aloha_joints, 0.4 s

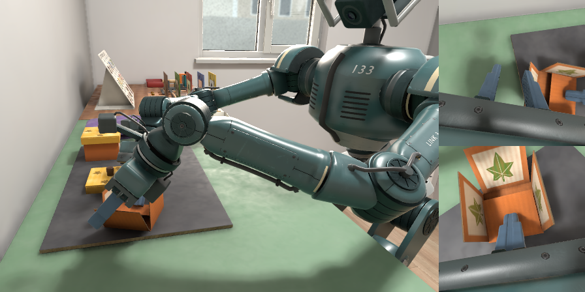R joints 68 26 -65 79 -107 60 -8, 614 -38 832, 38 52 -76, 81 -59 0, 0. L joints 71 15 -52 64 -127 68 0, 695 65 882, 56 -34 -76, -58 -81 -6, 35. Torso joints 268. Base. Camera 754 536 1160, -47 -82 -34, -87 49 3
[1.231, 0.261, -0.906, 1.117, -2.217, 1.194, 0.005, 0.32, 1.190, 0.459, -1.136, 1.384, -1.865, 1.049, -0.148, 0.00, 0.268, 0.000, 0.000, 0.000]

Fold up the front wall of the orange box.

[1.250, 0.166, -0.938, 1.138, -2.261, 1.331, 0.120, 0.32, 1.194, 0.453, -1.139, 1.376, -1.864, 1.056, -0.149, 0.00, 0.267, 0.000, 0.000, 0.000]
